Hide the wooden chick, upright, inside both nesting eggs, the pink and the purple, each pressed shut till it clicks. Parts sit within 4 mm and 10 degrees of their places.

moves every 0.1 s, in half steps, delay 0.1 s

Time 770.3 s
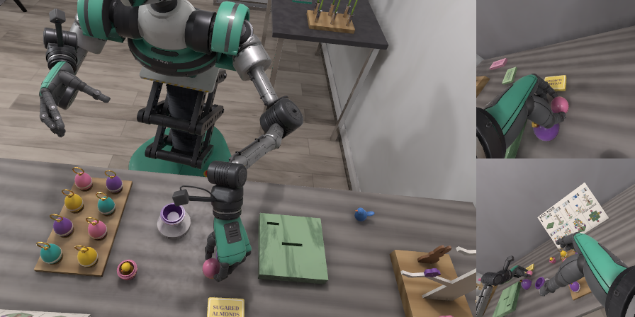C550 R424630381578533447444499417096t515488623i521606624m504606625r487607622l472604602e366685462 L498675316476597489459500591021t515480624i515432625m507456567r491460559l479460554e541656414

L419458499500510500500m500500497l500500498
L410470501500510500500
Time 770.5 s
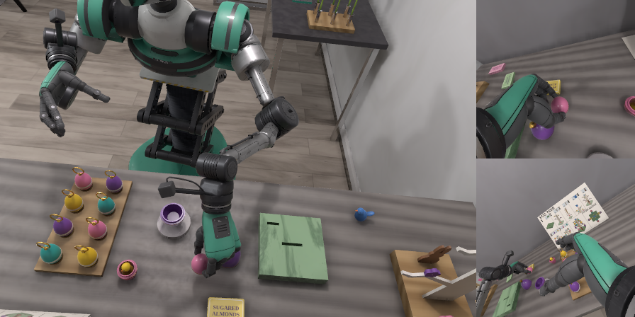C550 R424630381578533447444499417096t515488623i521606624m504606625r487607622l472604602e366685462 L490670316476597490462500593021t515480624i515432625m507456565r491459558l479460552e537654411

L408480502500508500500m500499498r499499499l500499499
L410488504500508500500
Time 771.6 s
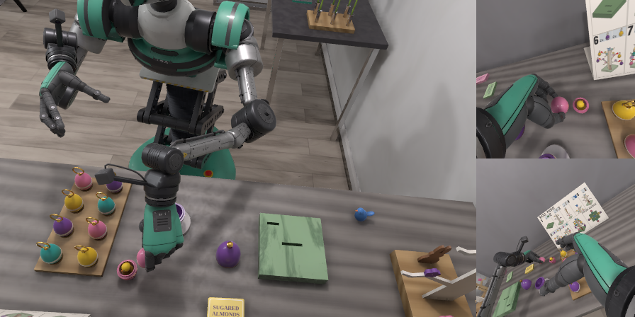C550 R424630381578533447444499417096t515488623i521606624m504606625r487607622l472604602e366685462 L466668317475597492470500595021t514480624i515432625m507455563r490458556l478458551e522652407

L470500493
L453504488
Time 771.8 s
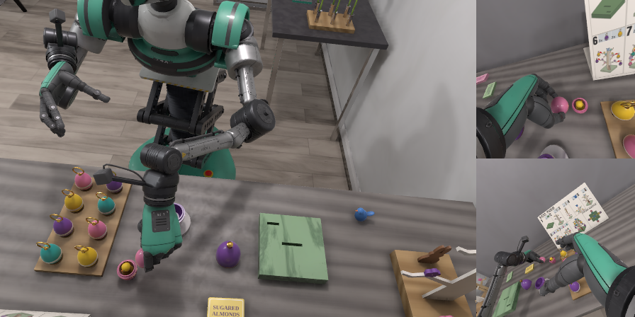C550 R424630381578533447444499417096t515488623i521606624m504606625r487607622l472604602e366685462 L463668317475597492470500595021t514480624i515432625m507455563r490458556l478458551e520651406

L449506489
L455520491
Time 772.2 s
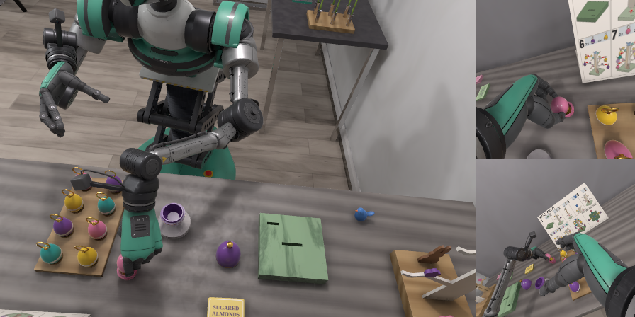C550 R424630381578533447444499417096t515488623i521606624m504606625r487607622l472604602e366685462 L455672315476597492470500595021t514480624i515432625m507455563r490458556l478458551e512651405

L494536499
L500528500
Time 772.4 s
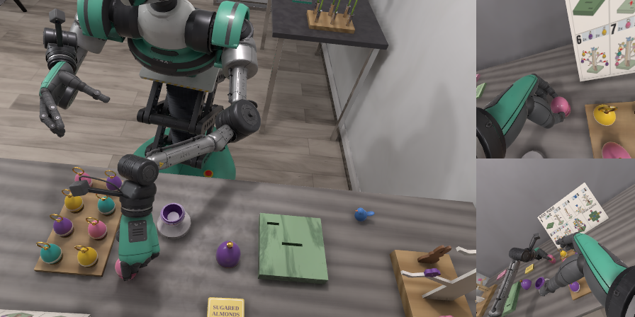C550 R424630381578533447444499417096t515488623i521606624m504606625r487607622l472604602e366685462 L454676314475597492470500595021t514480624i515432625m507455563r490458556l478458551e512653406

L501520502
L501518502
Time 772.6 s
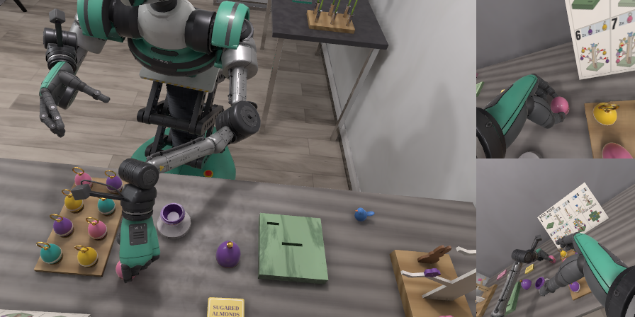C550 R424630381578533447444499417096t515488623i521606624m504606625r487607622l472604602e366685462 L454678314475597492470500595021t514480624i515432625m507455563r490458556l478458551e512654406

L501522502
L500524500
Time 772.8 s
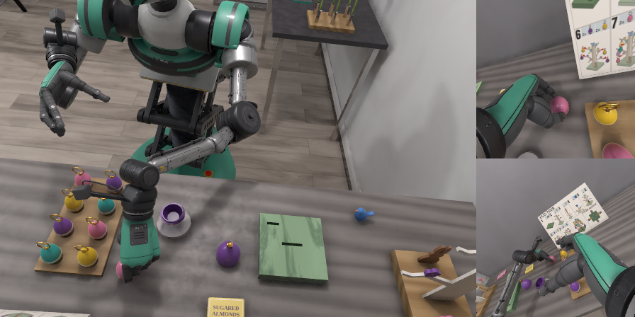C550 R424630382578533447444499417096t515488623i521606624m504606625r487607622l472604602e366685462 L454678314475596491470501595021t515480624i515432625m507455563r490458556l478458551e512654406

hold
hold
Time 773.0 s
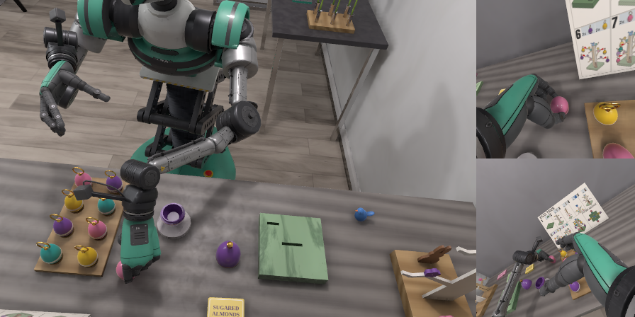C550 R424630382578533447444499417096t515488623i521606624m504606625r487607622l472604602e366685462 L454679314475596491470501595021t515480624i515432625m507455563r490458556l478458551e512654406

L501504502
L501488502
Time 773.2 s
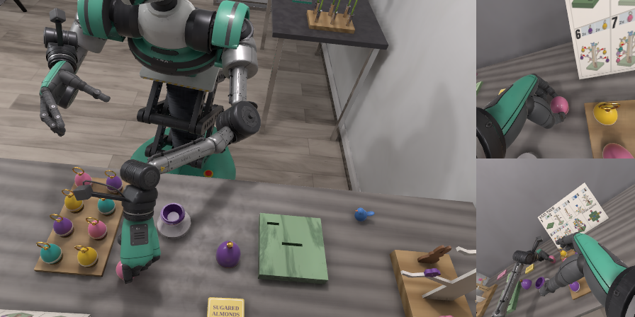C550 R424630382578533447444499417096t515488623i521606624m504606625r487607622l472604602e366685462 L454678314475596491470501595021t515480624i515432625m507455563r490458556l478458551e512654406

L500474500
L500458500
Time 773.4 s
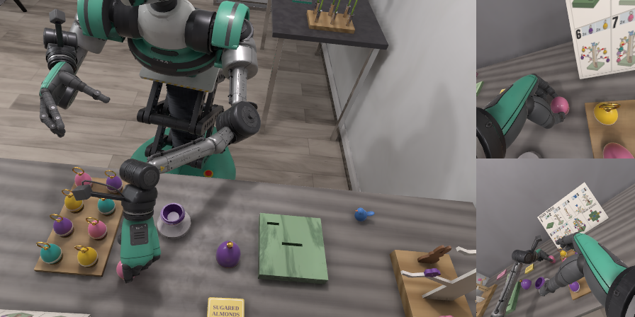C550 R424630381578533447444499417096t515488623i521606624m504606625r487607622l472604602e366685462 L454677314475597492470500595021t514480624i515432625m507455563r490458556l478458551e512653406

L511454504
L519460508
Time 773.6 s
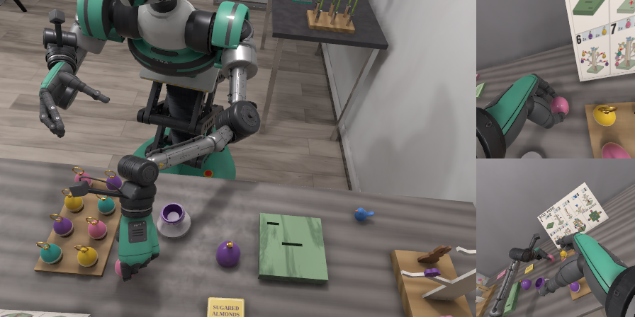C550 R424630381578533447444499417096t515488623i521606624m504606625r487607622l472604602e366685462 L454672315475597492470500595021t514480624i515432625m507455563r490458556l478458551e512652405

L518478507
L507490502
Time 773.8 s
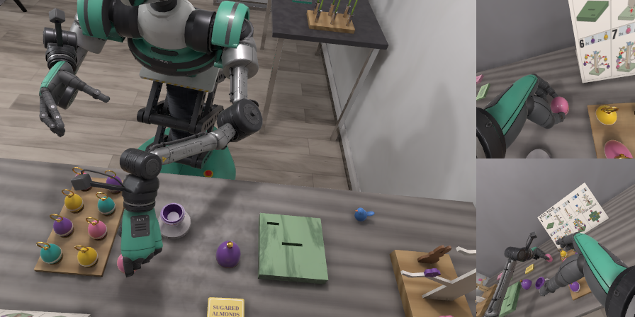C550 R424630382578533447444499417096t515488623i521606624m504606625r487607622l472604602e366685462 L456669315475597492470501595021t514480624i515432625m507455563r490458556l478458551e514651405

hold
hold
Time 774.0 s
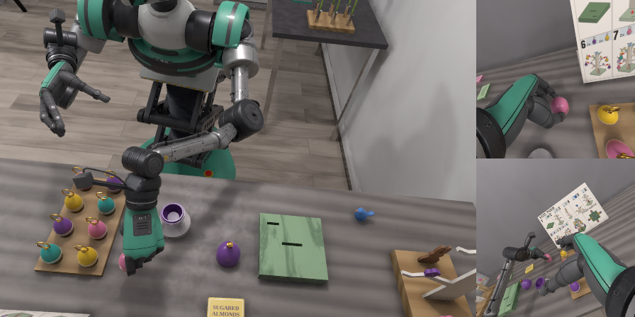C550 R424630381578533447444499417096t515488623i521606624m504606625r487607622l472604602e366685462 L457669315475597492470500595021t514480624i515432625m507455563r490458556l478458551e514651405

hold
hold
L511486511t503470491i505530488r500499500e517494499
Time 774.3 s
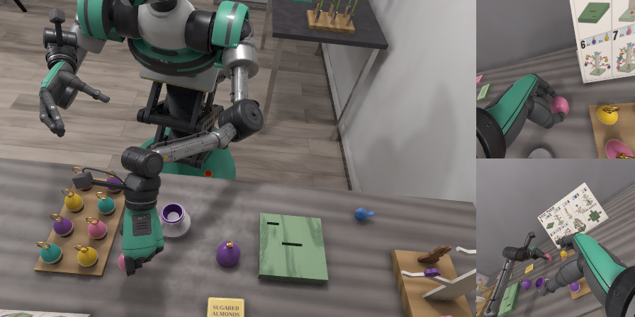C550 R424630381578533447444499417096t515488623i521606624m504606625r487607622l472604602e366685462 L456669315475597492470500595021t514480624i515432625m507455563r490458556l478458551e514651405

L524472525500498500500t503474493i505526491e534496502
L540460542t503478495i501523493
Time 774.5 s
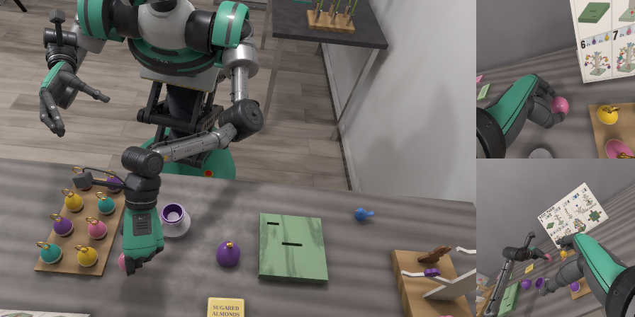C550 R424630381578533447444499417096t515488623i521606624m504606625r487607622l472604602e366685462 L458668317476597492470500595021t513480624i522433626m507455563r490457556l478458551e517650405

L551462557500496500500t507480496i495520493
L562464568t507482496i498519494
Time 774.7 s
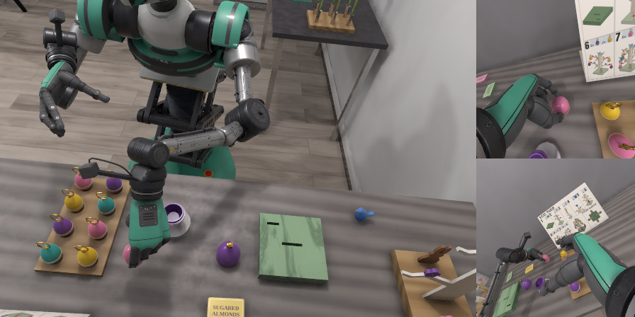C550 R424630381578533447444499417096t515488623i521606624m504606625r487607622l472604602e366685462 L462664321475597491469501595021t512480624i518432626m507455563r490457556l478458551e523652407

L569466573502496499500t505482497i501517495
L571472576503496500500t502483497
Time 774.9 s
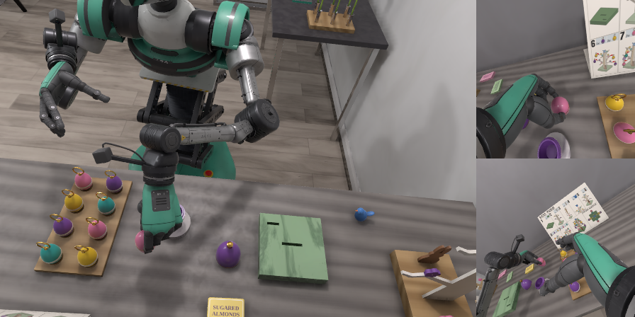C550 R424630381578533447444499417096t515488623i521606624m504606625r487607622l472604602e366685462 L468661328476596491467501595022t516481624i515432626m507455563r490457556l478458551e531653409

L570478575503496500500t501484497i502516496e577506531
L565488571502496499500i502515496
